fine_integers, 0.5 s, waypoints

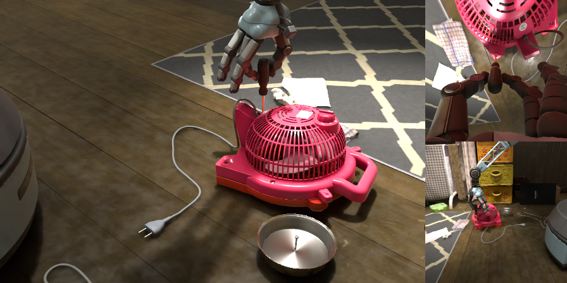R 825 260 212, 2 8 -100, -94 -33 -5, 19, tips 0 -24 175, 30 94 176, 0 18 176, -30 94 176. Camera 544 -824 707, 12 84 -53, 99 -14 1
82458,25992,21203,-24944,17743,495,1887,0,-2434,17507,3034,9397,17622,0,1783,17630,-3034,9400,17620

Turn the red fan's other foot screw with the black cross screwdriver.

82755,25745,20797,-30485,7006,980,497,0,-934,17007,3034,9402,17616,0,-405,16776,-3034,9403,17616
